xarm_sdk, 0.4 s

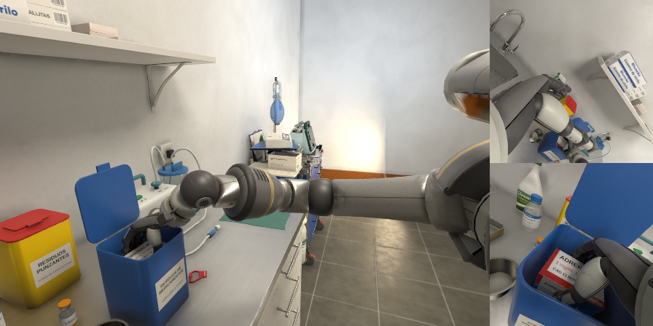R 734 -65 125, 16 25 -96, 99 -6 15, 58, tips 13 3 104, 18 74 105, 3 73 105, -11 73 102, -24 78 90. L 524 235 515, 48 -88 -3, -84 -47 26, 81, tips 13 10 103, 18 -89 104, 3 -89 105, -11 -90 102, -24 -88 86. Camera 335 305 459, 38 -89 -26, -92 -38 -3
right.set_servo_cartesian([733.5, -64.5, 125.0, 171.2, -14.8, 88.9])
right.set_gripper_position(614)
right.move_thumb(12.9, 2.9, 104.0)
right.move_index(17.6, 74.3, 105.0)
right.move_middle(3.2, 73.3, 105.4)
right.move_ring(-10.5, 72.8, 102.2)
right.move_little(-23.6, 78.1, 90.2)
left.set_servo_cartesian([523.8, 235.1, 515.2, 96.1, -74.8, 23.0])
left.set_gripper_position(850)
left.move_thumb(12.6, 10.3, 103.3)
left.move_index(17.8, -89.0, 104.3)
left.move_middle(3.4, -89.5, 105.3)
left.move_ring(-10.6, -90.1, 102.1)
left.move_little(-23.6, -87.9, 85.7)

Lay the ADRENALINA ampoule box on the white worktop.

right.set_servo_cartesian([733.4, -64.5, 139.5, 171.2, -14.9, 88.8])
right.set_gripper_position(440)
right.move_thumb(12.9, 15.9, 104.0)
right.move_index(17.6, 68.3, 105.0)
right.move_middle(3.1, 71.7, 105.3)
right.move_ring(-10.4, 72.8, 102.2)
right.move_little(-23.6, 73.1, 92.2)
